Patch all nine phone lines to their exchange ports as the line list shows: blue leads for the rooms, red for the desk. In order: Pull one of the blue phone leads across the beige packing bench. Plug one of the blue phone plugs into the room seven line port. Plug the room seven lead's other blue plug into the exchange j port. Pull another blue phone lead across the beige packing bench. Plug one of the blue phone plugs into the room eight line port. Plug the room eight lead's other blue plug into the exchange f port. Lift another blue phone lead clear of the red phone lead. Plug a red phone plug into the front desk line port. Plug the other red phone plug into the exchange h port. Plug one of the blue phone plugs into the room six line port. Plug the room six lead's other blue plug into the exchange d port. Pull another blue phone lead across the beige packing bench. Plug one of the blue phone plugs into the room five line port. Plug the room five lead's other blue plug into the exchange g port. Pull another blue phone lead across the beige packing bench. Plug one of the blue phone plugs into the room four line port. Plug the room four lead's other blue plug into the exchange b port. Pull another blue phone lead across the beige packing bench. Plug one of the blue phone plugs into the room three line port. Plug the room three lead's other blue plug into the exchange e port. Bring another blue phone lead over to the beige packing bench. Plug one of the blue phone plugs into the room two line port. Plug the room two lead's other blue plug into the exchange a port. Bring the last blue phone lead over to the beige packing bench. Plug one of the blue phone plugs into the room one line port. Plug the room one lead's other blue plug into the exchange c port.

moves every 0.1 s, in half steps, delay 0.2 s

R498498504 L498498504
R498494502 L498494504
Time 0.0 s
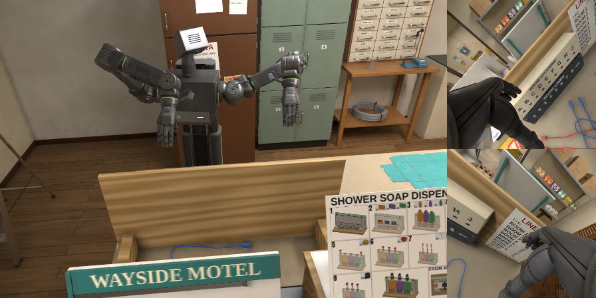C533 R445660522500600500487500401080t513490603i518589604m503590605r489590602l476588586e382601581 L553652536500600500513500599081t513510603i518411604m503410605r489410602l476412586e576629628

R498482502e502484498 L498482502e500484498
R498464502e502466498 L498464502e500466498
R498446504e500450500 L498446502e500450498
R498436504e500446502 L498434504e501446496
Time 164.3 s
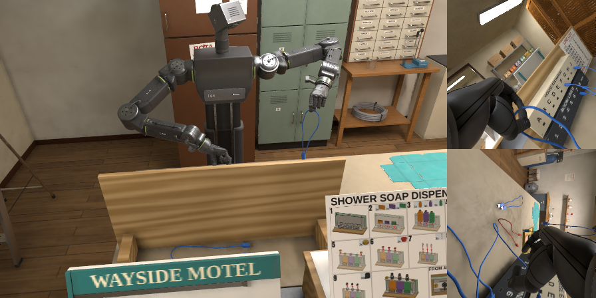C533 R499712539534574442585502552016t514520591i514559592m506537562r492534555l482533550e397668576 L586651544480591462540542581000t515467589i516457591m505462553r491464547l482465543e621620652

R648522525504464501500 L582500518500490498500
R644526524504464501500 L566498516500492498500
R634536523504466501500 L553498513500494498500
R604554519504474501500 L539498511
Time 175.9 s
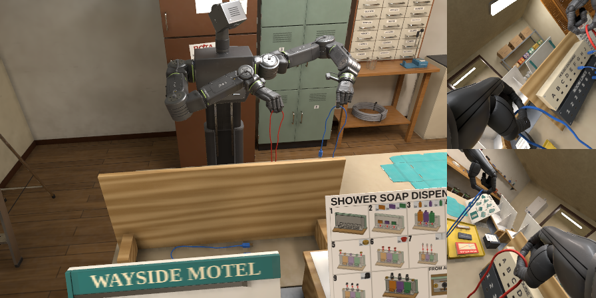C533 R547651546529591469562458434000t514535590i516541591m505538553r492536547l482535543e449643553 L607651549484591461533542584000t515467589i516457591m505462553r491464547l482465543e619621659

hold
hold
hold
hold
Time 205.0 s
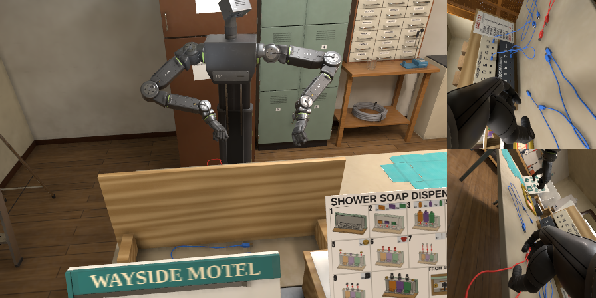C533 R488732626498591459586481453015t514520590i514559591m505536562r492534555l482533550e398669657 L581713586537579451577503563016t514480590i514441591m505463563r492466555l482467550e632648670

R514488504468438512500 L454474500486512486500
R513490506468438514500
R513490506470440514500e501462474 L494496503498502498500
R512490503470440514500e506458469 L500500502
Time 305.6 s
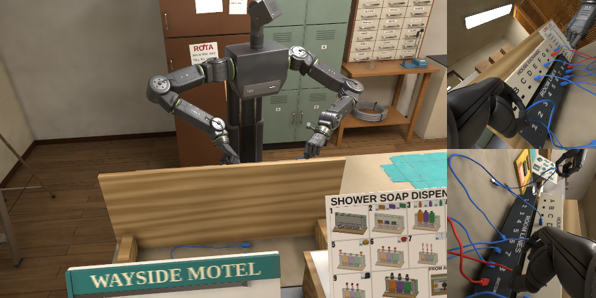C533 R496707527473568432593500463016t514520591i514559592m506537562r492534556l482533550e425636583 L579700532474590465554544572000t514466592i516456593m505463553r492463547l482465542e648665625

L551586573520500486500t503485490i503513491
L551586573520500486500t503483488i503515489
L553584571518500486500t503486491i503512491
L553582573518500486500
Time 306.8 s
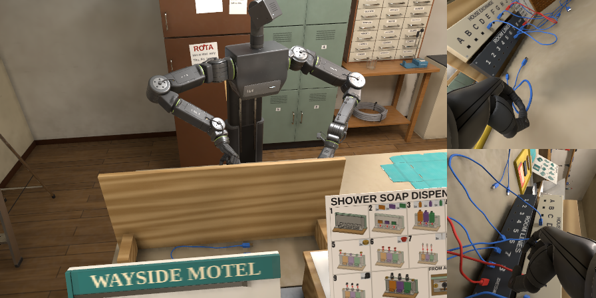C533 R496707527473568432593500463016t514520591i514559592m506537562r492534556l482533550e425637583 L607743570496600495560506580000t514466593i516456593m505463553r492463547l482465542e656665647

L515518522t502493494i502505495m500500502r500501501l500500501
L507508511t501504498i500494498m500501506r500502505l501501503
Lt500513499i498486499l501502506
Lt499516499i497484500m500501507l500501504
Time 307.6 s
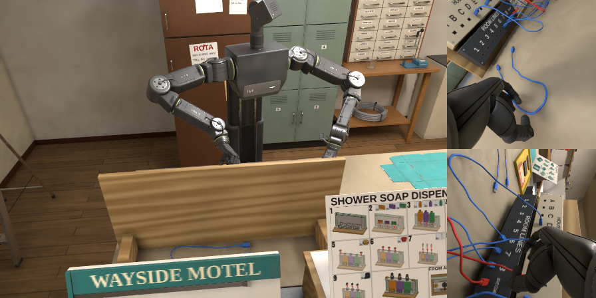C533 R496707527473568432593500463016t514520591i514559592m506537562r492534556l482533550e425637583 L612749576500600500560500580016t514480591i514441592m505464562r492465552l482466547e657665649

Lr500500502l500500501
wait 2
R515504510500502500500 L500488502r500501501l500500501
R538510519e526516469 L500472502
R575522532500506500500e554540440 L502446500498500498500
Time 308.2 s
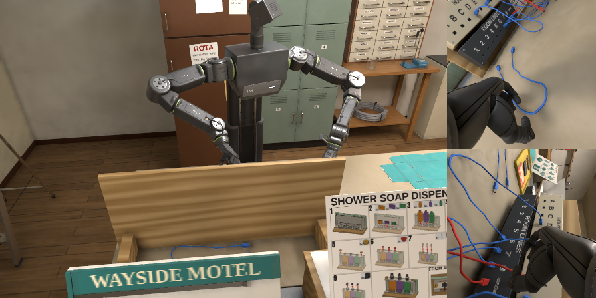C533 R497707527473568432593500463016t514520591i514559592m506537562r492534556l482533550e426637583 L612748576500600500560500580016t514481591i514441592m505464562r492466555l482467549e657664649

R608532538500508500500e587558416 L510424501495500493500
R636540537500510500500 L528408502486498480500
R652544529500510500500 L546402500476496467500l501501500
R657546516500510500500 L563410500469494456500
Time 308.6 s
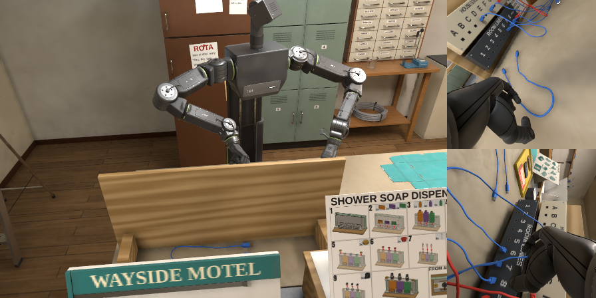C533 R513712532470568434591500459016t514520591i514559592m506537562r492534556l482533550e439645570 L614737576504600497560500580016t514480591i514441592m505464562r492466556l482467550e660659653

R659544504498510500500e673562435 L568416501464494449500
R658544496498510500500e675558458 L571422499462492447500
R659544490498510498500e672554477 L571424499462494447500
R655544483500510498500e666552497 L569428497464494449500
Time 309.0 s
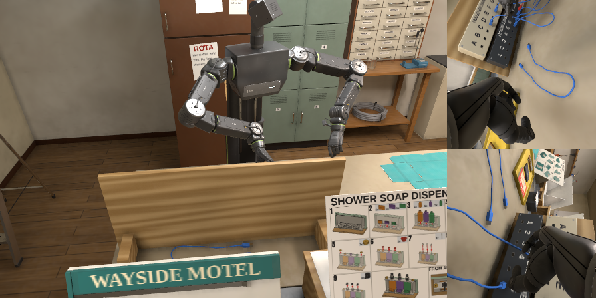C533 R540721533465568435588500453016t514520591i514559592m506537562r492534556l482533550e468656557 L626722575532592479557499582016t514481591i514441592m505464562r492466556l482468550e662653663

R655542473500510498500e659548514 L563434498468494452500
R649542456500510498500e654540528 L549446498473494462500
R638546445500508498500e648536541 L534462500481496471500
R610560445498506498500e628540553 L518480500490498485500
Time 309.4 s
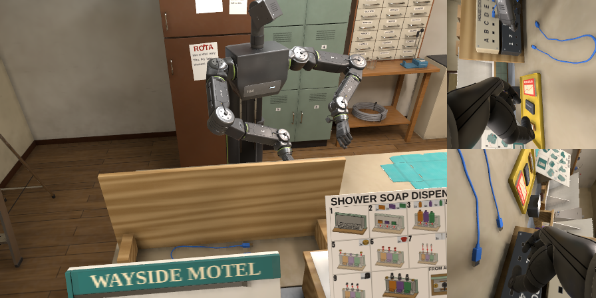C533 R567729529460568439584501446016t514520591i514559592m506537562r492534556l482533550e497665559 L638710574557574464554500584016t514481591i514441592m505464562r492466556l482468550e662649669

R578570453e603548559
R542566469498500498500e563552556
R516550484e533546544
R501528492e511530526
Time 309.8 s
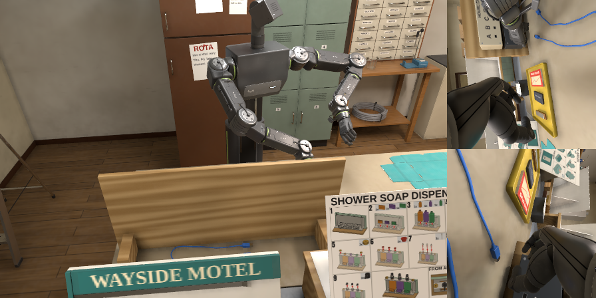C533 R584740522458568440582501443016t514520591i514559592m506537562r492534556l482533550e516673568 L641707574562569461553500585016t514481591i514441592m505464562r492466556l482468550e662649670

hold
R494502497
hold
hold
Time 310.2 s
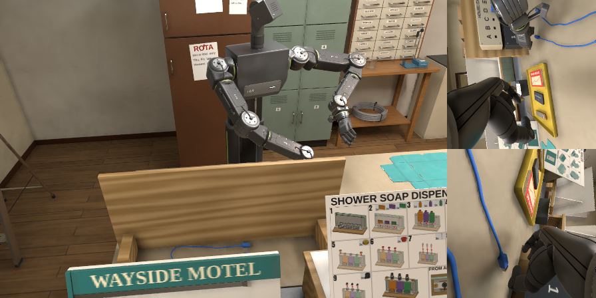C533 R584744521459568440583500444016t514520591i514559592m506537562r492534556l482533550e518676572 L641707574562568461553500585016t514481591i514441592m505464562r492466556l482468550e662649670

hold
hold
R496498499
R494498499 L496498501
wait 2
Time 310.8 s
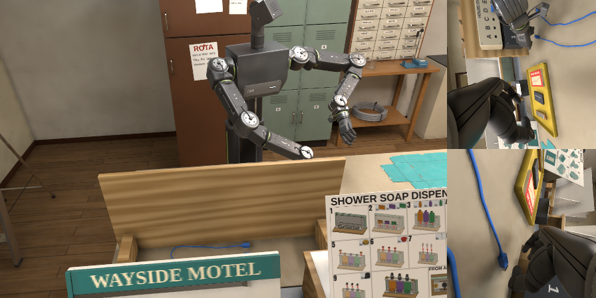C533 R584744520459568440583500444016t514520591i514559592m506537562r492534556l482533550e517676571 L641707574562568461553500585016t514481591i514441592m505464562r492466556l482468550e662649670

hold
R494508497500502500500
R493520493
R491536491500504500500e518528531
R491546491500504500500e523536541
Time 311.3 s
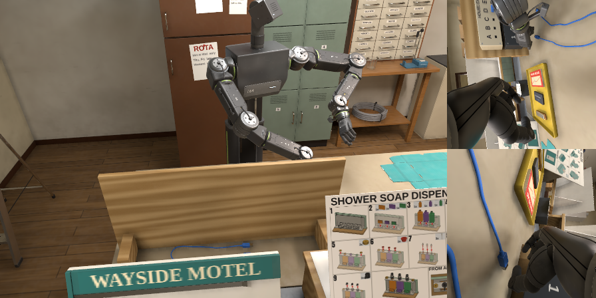C533 R584745520459568440582500443016t514520591i514559592m506537562r492534556l482533550e518677572 L641707574562568461553500585016t514481591i514441592m505464562r492466556l482468550e662649670

R493540495e523532541
R494528499e518522531
R496514501
hold
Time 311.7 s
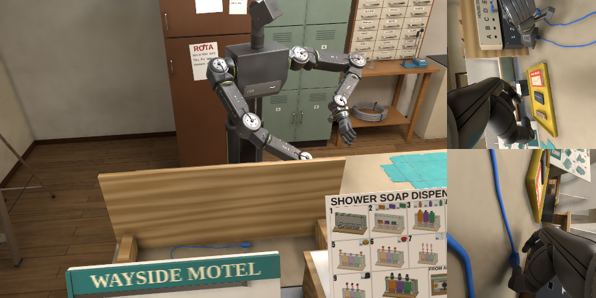C533 R583752518457568441581500442016t514520591i514559592m506537562r492534556l482533550e521682578 L641707574562568461553500585016t514481591i514441592m505464562r492466556l482468550e662649670

hold
L498498500
hold
R498498502t500503500i500497500
Rt501505500i501495500
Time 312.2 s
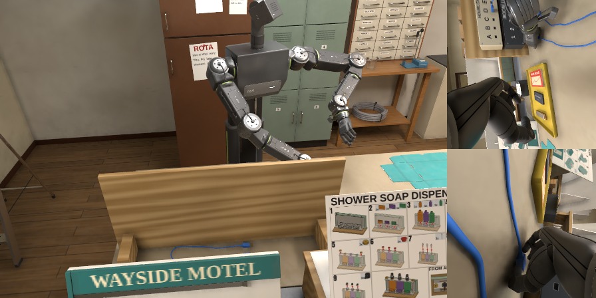C533 R582753518457568441581500442016t514520591i514559592m506537562r492534556l482533550e521683579 L641707574562568461553500585016t514481591i514441592m505464562r492466556l482468550e662649670

hold
Ri501495500
Ri500495500
Rt500502500i500495500
Rt500502500i500495500
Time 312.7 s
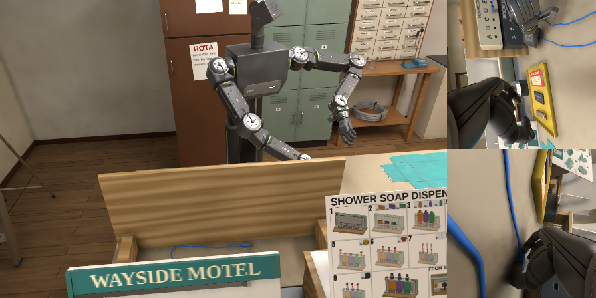C533 R582753518457568441581500442009t514524591i515554592m506537562r492534556l482533550e521683579 L641707574562568461553500585016t514481591i514441592m505464562r492466556l482468550e662649670

Rt500503500
Rt501503498i501496498
Rt501511494i502489493m500500498r500500498l500500498
Rt502518490i504483488m500500497
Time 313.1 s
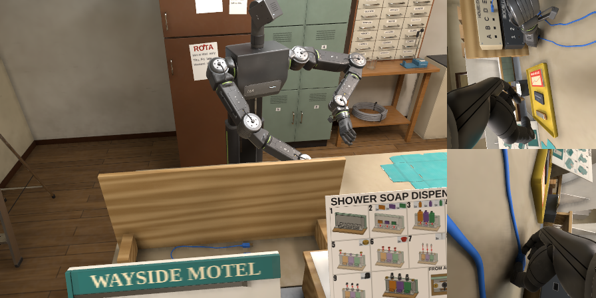C533 R583753518457568441581500442005t514526591i515550592m506537562r492534556l482533550e521683579 L641707574562568461553500585016t514481591i514441592m505464562r492466556l482468550e662649670

Rt502513494i503487492r500500497l501500498
Rt501508496i502491495m500500497l501501498
Rr500500498
Rm500500497r500500498l500500498
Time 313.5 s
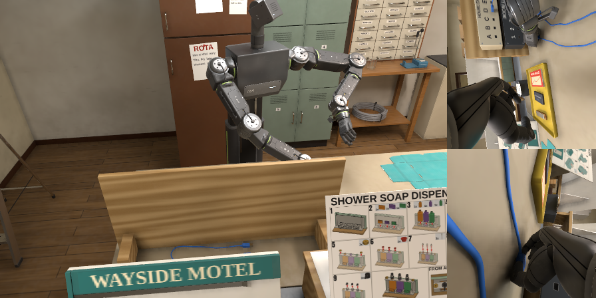C533 R582753518457568441581500442004t515526590i515550591m506537559r492534553l483533548e521683579 L641707574562568461553500585016t514481591i514441592m505464562r492466556l482468550e662649670

Rr500500498l500500498
hold
Rt500507497m500500498r500500498l500500498
R498498502
R498488502
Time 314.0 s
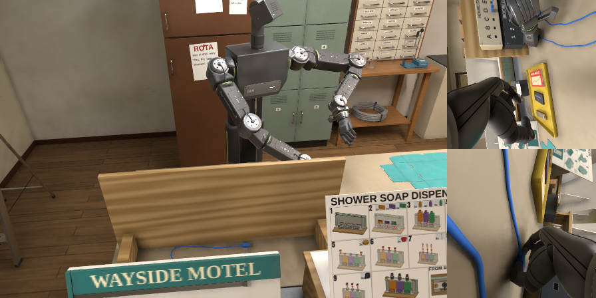C533 R582753518457568441581500442005t515526590i516550591m506537556r492533551l482534545e521683579 L641707574562568461553500585016t514481591i514441592m505464562r492466556l482468550e662649670

R494474503t501507497i501492496m500500498r500501498l500501499
R477448503500494500500e434500463
R453428508500486500500m500501498e390496446
R409432515498470500500t501509496i502490494r500501499l500501499e337488437
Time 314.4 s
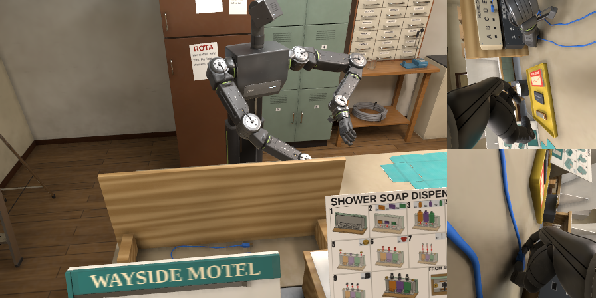C533 R582751519457568441581500442005t515526590i515549591m506537554r492534549l482534544e517682576 L641707574562569461553500585016t514481591i514441592m505464562r492466556l482468550e662649670

R368448522498458500500t501511495i502489493e302474443
R341466526500450500500t501513494i503487492r500501499e283462462
R333474529500446500500t501515492i503486490r500501499e284448485
R333476531502444500500t502517491i504484489e293434508
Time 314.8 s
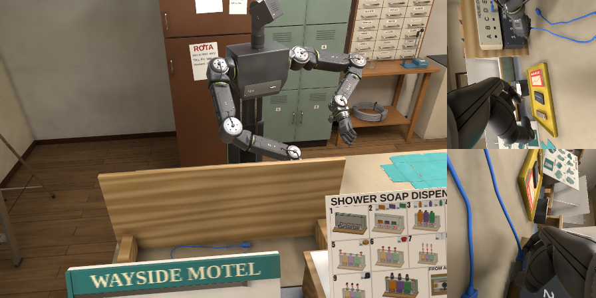C533 R567740521469568433591500458005t515526590i515549591m506538552r492535547l482535543e485679566 L641707574562569461553500585016t514481591i514441592m505464562r492466556l482468550e662649670

R335478528502446500500t502519489i504482487e309426528
R350482507502450500500e342424536
R373488482500458500500t503522487i505479486
R415496451500472500500
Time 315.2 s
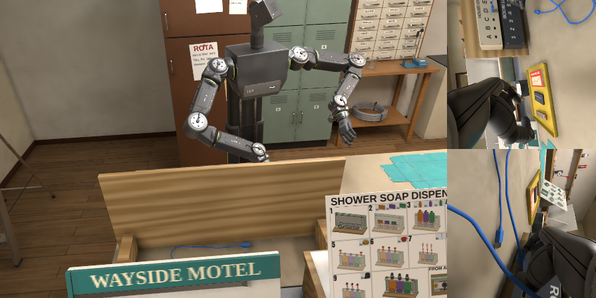C533 R540736525492568427599500489005t515526590i515549591m506538552r492536547l482535543e452668569 L641707574562568461553500585016t514481591i514441592m505464562r492466556l482468550e662649670

R456502430502484500500
R486504420
R500506423t501518490i504483489r499501500
R502504440t501517491i504484490
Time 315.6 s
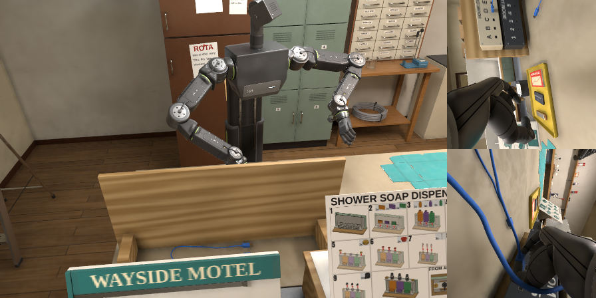C533 R527735516504568427600500506005t516526591i515549592m506538552r492536547l482535543e446663570 L641707574562568461553500585016t514481591i514441592m505464562r492466556l482468550e662649670

R501502458t501519489i504482488
R499498478t502521488i505480486
Rt501517491i503484490
Rt501513494i503488493
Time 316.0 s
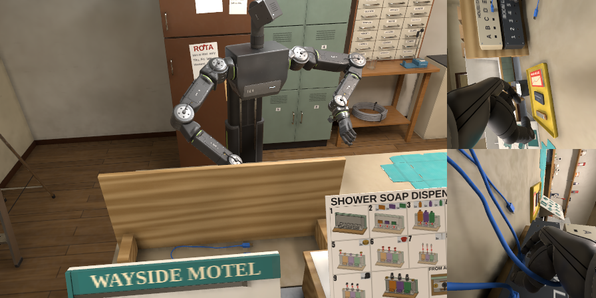C533 R527736506505568427600500506005t515526591i515549593m506538552r491536547l482535543e450663567 L641707574562568461553500585016t514481591i514441592m505464562r492466556l482468550e662649670

hold
hold
hold
R500500502
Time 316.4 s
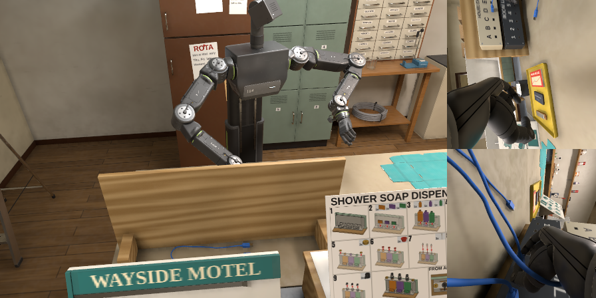C533 R527736505505568427600500506005t515526591i515549593m506538552r491536547l482535543e450663567 L641707574562568461553500585016t514481591i514441592m505464562r492466556l482468550e662649670

R502500502
R502500502
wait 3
R500498498502498496500
R501494494505498493500
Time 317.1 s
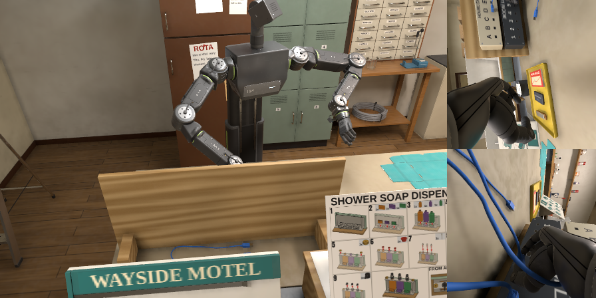C533 R528736505505568427600500506005t515526591i515549593m506538552r491536547l482535543e451663567 L641707574562568461553500585016t514481591i514441592m505464562r492466556l482468550e662649670

R501494492505498493500
R499496494
R499498494
R499498494
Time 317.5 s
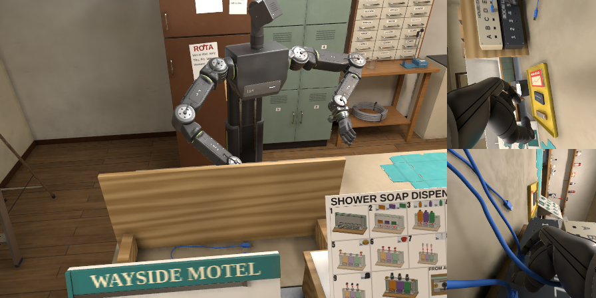C533 R528736504508570429600496507005t515526591i515549593m506538552r491536547l482535543e451663567 L641707574562568461553500585016t514481591i514441592m505464562r492466556l482468550e662649670

R501498494
R499498494
R499500492
R499500492
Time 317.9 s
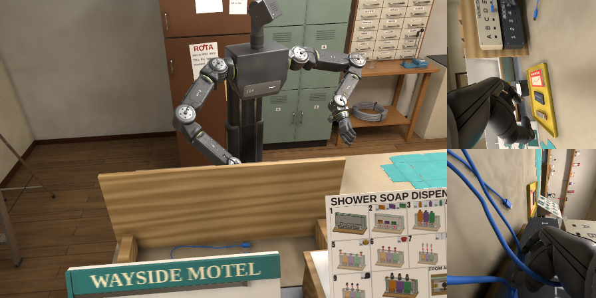C533 R528736503508570429600496507005t515526591i515549593m506538552r491536547l482535543e451663567 L641707574562568461553500585016t514481591i514441592m505464562r492466556l482468550e662649670

R499500490t501515493i503485491
R499498490t501518491i503484489
R497498490t502520489i504482487
Rt502522488i504480486
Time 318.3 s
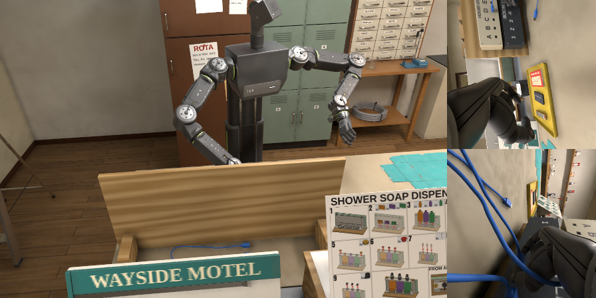C533 R528736502508570429600496507005t515526591i515549593m506538552r491536547l482535543e452664567 L641707574562568461553500585016t514481591i514441592m505464562r492466556l482468550e662649670

Rt502523486i504478484
Rt503524485i505478482
hold
R499500496i505478483
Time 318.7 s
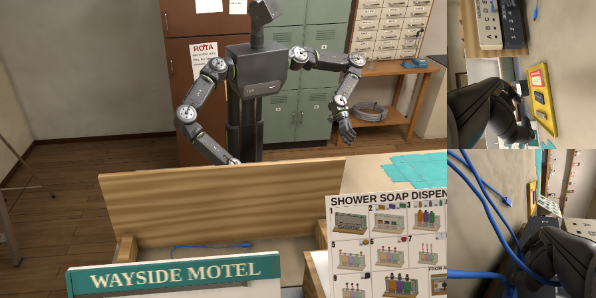C533 R528736501508570429600496507005t515526591i516549593m506538552r491536547l482535543e452664567 L641707574562568461553500585016t514481591i514441592m505464562r492466556l482468550e662649670

R498500498t501519490i503483488m500499502r500500501l500500501
R498500500t500508496i501495495m500499505r500498505l501498504
R497500508t499499499i499504498m500498507r501497506l500499505
R496502516t499498500i499506499m500500505r500498506l501498506
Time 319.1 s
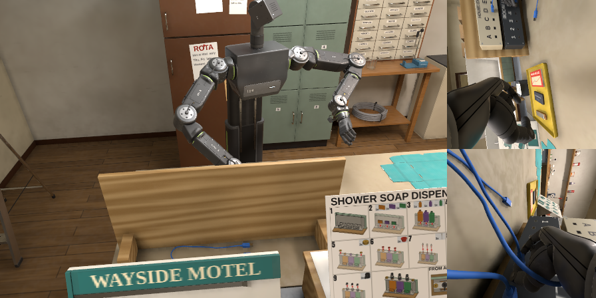C533 R528736501508570429600496507004t515526591i516549593m506537554r491536548l482535544e452664567 L641707574562568461553500585016t514481591i514441592m505464562r492466556l482468550e662649670

R495502526t499498500i499506500m499500505
R494504531t500498500m499500504r500500503
R495502524t500499500i500501500m500500503l500500501
Ri500499500
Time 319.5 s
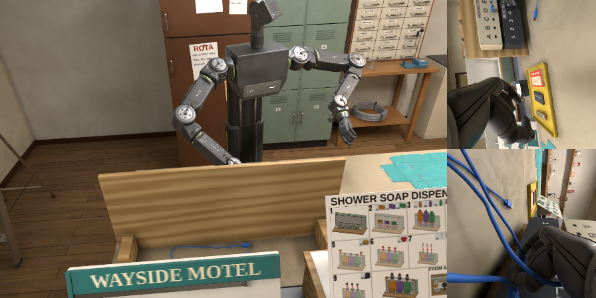C533 R528736504508570429600496507009t514524590i514555592m505537561r491534554l482533549e450664568 L641707574562568461553500585016t514481591i514441592m505464562r492466556l482468550e662649670

R499500504
Rt500503500i500497500
Rt500505500i501495500
Ri501495500
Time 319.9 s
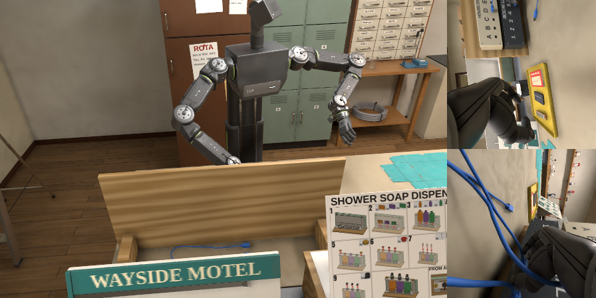C533 R527737506508570429600496507009t514524591i515554592m506537562r492534555l482533550e450664569 L641707574562568461553500585016t514481591i514441592m505464562r492466556l482468550e662649670

Ri501495500
hold
Rt500501500i500498500
Rt500502500
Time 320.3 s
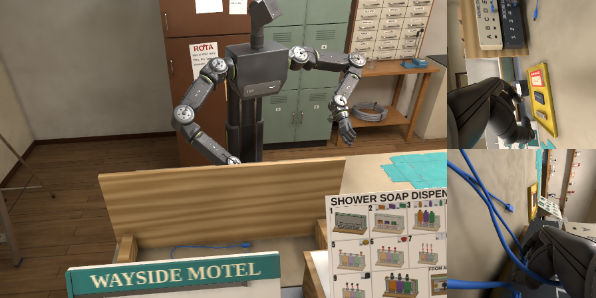C533 R527737506508570429600496507001t515529591i516549592m506537562r492534555l482533550e450664569 L641707574562568461553500585016t514481591i514441592m505464562r492466556l482468550e662649670

Rt500501500
Rt500502498i500495498m500500499r500500499
Rt500501500i500499500m499500500r500500501
Rt500503499i500497499r500500499
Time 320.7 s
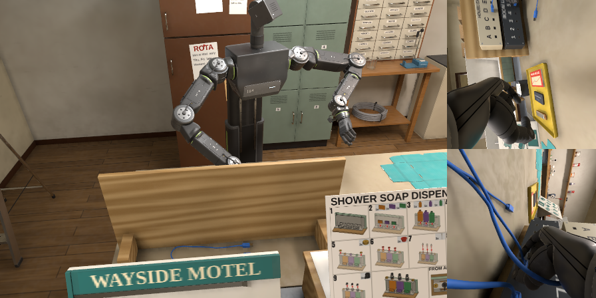C533 R527737506508570429600496507000t515530590i515547592m506537562r492534555l482533550e450664569 L641707574562568461553500585016t514481591i514441592m505464562r492466556l482468550e662649670

R499498496t500501501i500502501m500500501r500500501
R500498488
R500498482
R501500480
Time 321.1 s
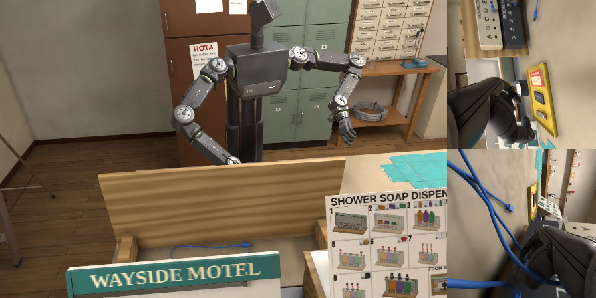C533 R527737505508570429600496507000t515531590i516547592m505537563r492534556l482533550e450664568 L641707574562568461553500585016t514481591i514441592m505464562r492466556l482468550e662649670

R501498480
R499498478t498500501i499500500
R497498477
Rt497499501
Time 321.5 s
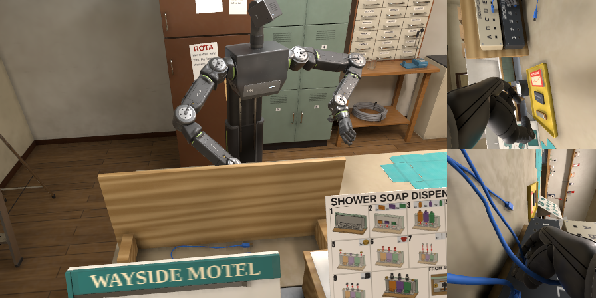C533 R528737504508570429600496507000t517532590i516548591m505537563r492534556l482533550e452665567 L641707574562568461553500585016t514481591i514441592m505464562r492466556l482468550e662649670

Rt498502499i500497499m500500499r500500499l500500499
Rt499505498i501495498m500500497r500500497l500500498
Rt499508497i501493497l501500498
Rt499508496i501492497m500500497l501501498
